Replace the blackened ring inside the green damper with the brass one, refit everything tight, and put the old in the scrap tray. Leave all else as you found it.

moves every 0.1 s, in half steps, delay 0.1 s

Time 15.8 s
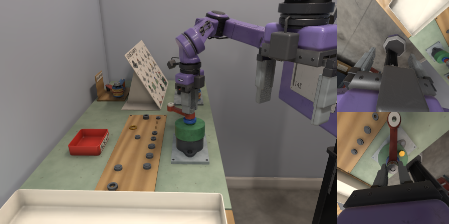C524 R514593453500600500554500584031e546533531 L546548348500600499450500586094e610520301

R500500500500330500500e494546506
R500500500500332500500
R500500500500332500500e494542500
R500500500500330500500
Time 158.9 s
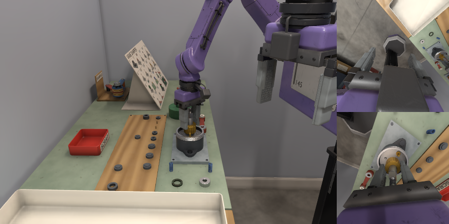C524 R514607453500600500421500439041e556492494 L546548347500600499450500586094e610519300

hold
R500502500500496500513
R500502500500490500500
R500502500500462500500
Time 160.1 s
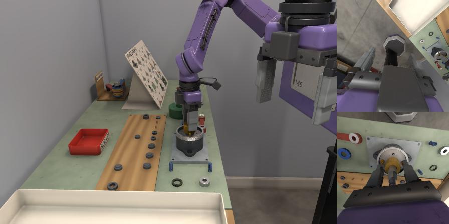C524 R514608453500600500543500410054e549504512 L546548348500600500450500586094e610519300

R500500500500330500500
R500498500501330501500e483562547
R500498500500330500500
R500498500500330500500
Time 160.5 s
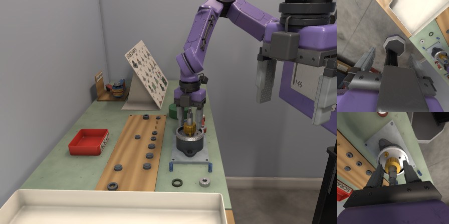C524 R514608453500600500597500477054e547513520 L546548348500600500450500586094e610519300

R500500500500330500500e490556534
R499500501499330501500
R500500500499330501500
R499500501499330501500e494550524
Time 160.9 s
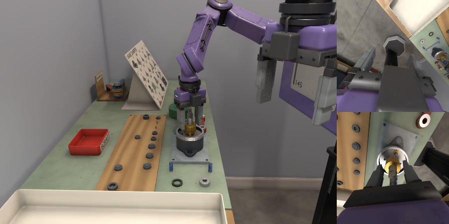C524 R514608453500600500579500562054e545521524 L546548347500600500450500586094e610520300

R500500500500328500500
R500500500500328500500e493548519
R500500500500328500500
R500500500500330500500
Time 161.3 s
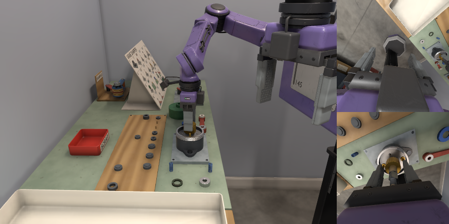C524 R514608453500600500501500600054e544528527 L546548348500600499450500586094e610519300

R500500500500332500500e496542513
R500500500499344501500
R500500500500364500500
R500500500500406500500
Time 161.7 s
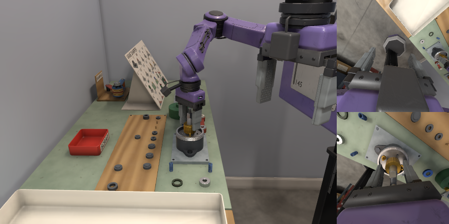C524 R514608453500600500426500567054e544534529 L546548348500600500450500586094e610519300

R500500500500446500477
hold
R500498500500500500500
R500498500500536500500
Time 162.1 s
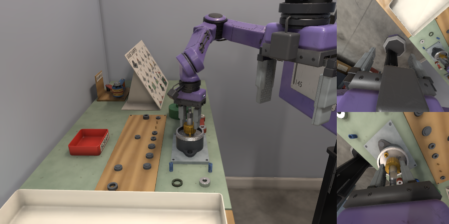C524 R514608453500600500413500548041e544535529 L546548348500600499450500586094e610519300

R500500500500574500500e501488499
R500500500500614500500
R500500500500642500500
R500500500500660500500e503464489
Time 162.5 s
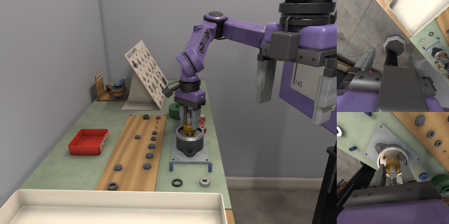C524 R514608453500600500444500583041e544532528 L546548348500600499450500586094e610519300

R500500500500668500500
R500500500500670500500e504462487
R500500500500670500500
R501500499500672500500e505458483
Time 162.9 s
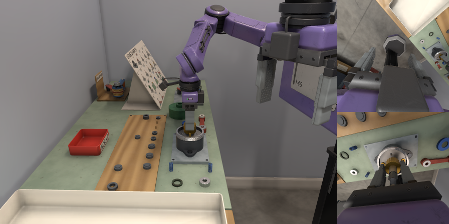C524 R514608453500600500517500598041e545528527 L546548348500600499450500586094e610519300

R501500499500672500500
R501500499500672500500e508454477
R501500499500672500500
R501500499500670500500e511450471
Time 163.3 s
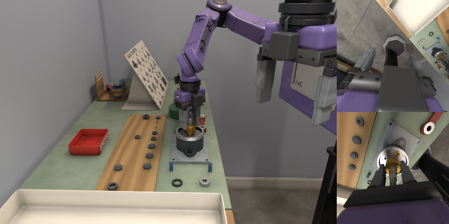C524 R514608453500600500588500548041e545521524 L546548348500600499450501586094e610519300

R501500499500670500500
R500500500500670500500e512448464
R500500500500672500500
R500500500501672499500e514444453
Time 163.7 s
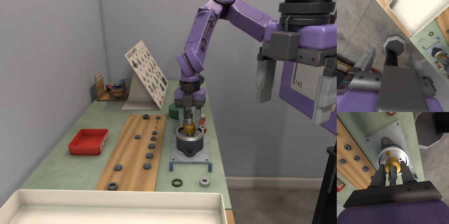C524 R514608453500600500587500451041e547511518 L546548348500600499450500586094e610519300

R500500500501672499500
R500500500500672500500e521442440
R500500500500672500500
R500500500500672500500e526446431
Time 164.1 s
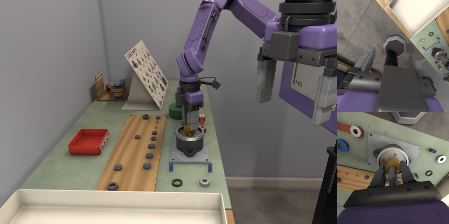C524 R514608453500600500516500401041e550502509 L546548348500600499450500586094e610519300

R500500500500668500500
R500500500500656500500
R500500500500636500500e525464436
R499498501501594501500
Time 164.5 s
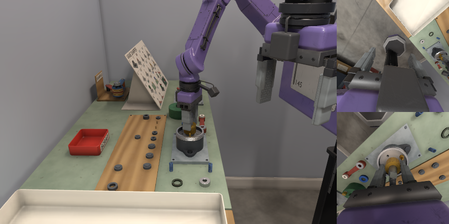C524 R514608453500600500444500417041e553496500 L546548348500600499450500586094e610519300

hold
R499498501500522500500
hold
R500498500500502500500
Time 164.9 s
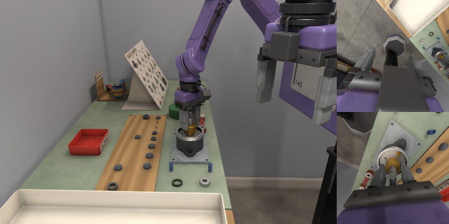C524 R514608453500600500421500439041e555493495 L546548347500600499450500586094e610519300

hold
hold
R500498500500498500513
R500498500500492500500
R500500500500462500500
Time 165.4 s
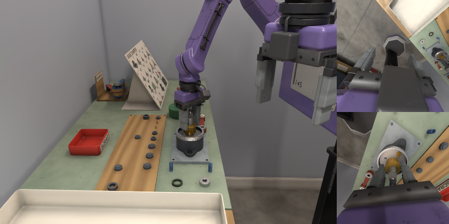C524 R514608453500600500421500439054e556493495 L546548348500600499450500586094e610519300

R500502500500428500500
R500502500500386500500e476532557
R500500500500358500500
R500500500500340500500e470552579
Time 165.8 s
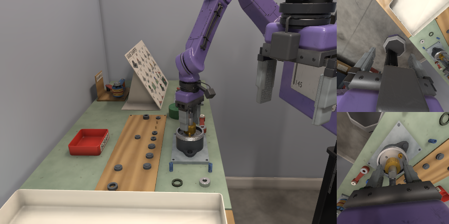C524 R514608453500600500449500414054e553496501 L546548347500600500450500586094e610519300

R499500501500334500500
R499500501500332500500e474560571
R499500501500330500500
R500500500499330501500e480562561
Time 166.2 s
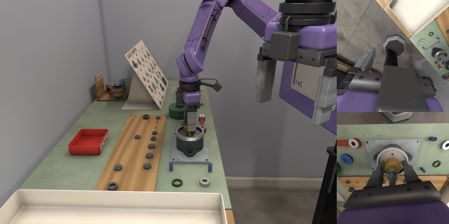C524 R514608453500600500522500402054e550503510 L546548348500600500450500586094e610519300

R500500500499330501500
R500500500499330501500e484562549
R499500501500330500500
R499500501500330500500e488558539
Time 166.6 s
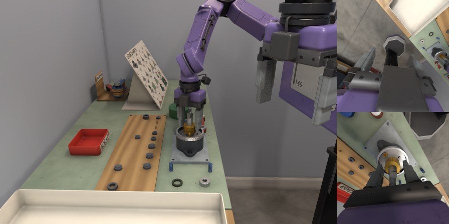C524 R514608453500600500594500466054e547514520 L546548348500600500450500586094e610519300

R500500500500330500500
R500500500500328500500e491554530
R501500501500328500500
R501500501500328500500
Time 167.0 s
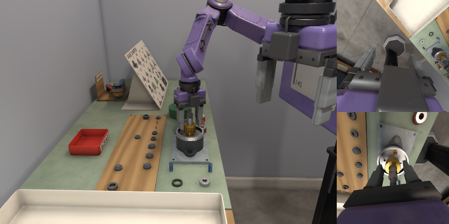C524 R514608453500600500585500553054e545522524 L546548348500600500450500586094e610519300

R500500500499330501500e495548520
R500500500499330501500
R500500500499330501500
R500500500500328500500e496544516
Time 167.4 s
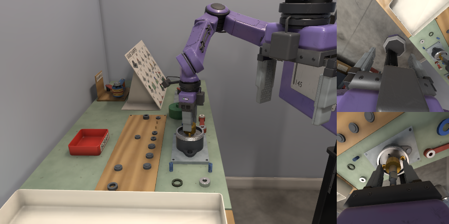C524 R514608453500600500512500599054e544529527 L546548348500600500450500586094e610519300

R500500500500332500500
R500500500500344500500
R499500501500364500500
R500500500500406500500e500524508
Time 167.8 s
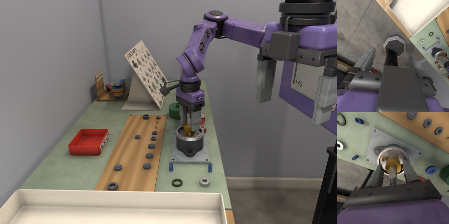C524 R514608453500600500440500580054e544533529 L546548348500600499450500586094e610519300

R500500500500446500477
hold
R500500500500500500500
R500500500500536500500
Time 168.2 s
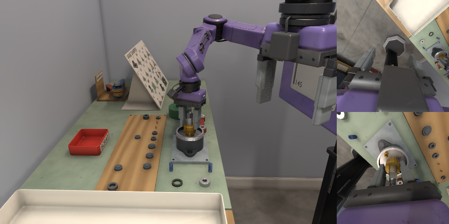C524 R514608453500600500413500549041e544536529 L546548348500600500450500586094e610519300

R500500500500574500500
R500500500500614500500
R500500500500642500500e501470490
R500500500500660500500
